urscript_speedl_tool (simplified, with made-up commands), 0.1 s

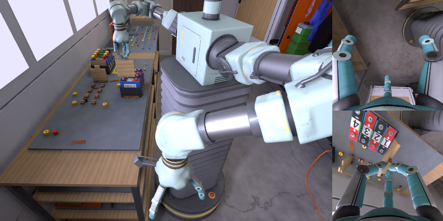R -247 426 1019, -1 100 0, -1 0 -100, 4, tips 0 -12 147, 6 7 143, -5 7 144. L 23 495 244, 0 100 0, -34 0 94, 142, tips 0 82 147, 71 -41 147, -71 -41 147. Base. Camera 729, 1 64 77, 100 -1 0

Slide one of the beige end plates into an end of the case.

right: speedl(in_tool([0.007, -0.002, 0.029, 0.00, 0.00, 0.00]), a=5)
right: rq_move(236)
right: set_thumb([0.000, 0.000, 0.000])
right: set_index([0.000, 0.000, 0.000])
right: set_middle([0.000, 0.000, 0.000])
left: speedl(in_tool([0.000, 0.000, 0.000, 0.00, 0.00, 0.00]), a=5)
left: rq_move(0)
left: set_thumb([0.000, 0.000, 0.000])
left: set_index([0.000, 0.000, 0.000])
left: set_middle([0.000, 0.000, 0.000])
set_base([0.000, 0.000, 0.00])
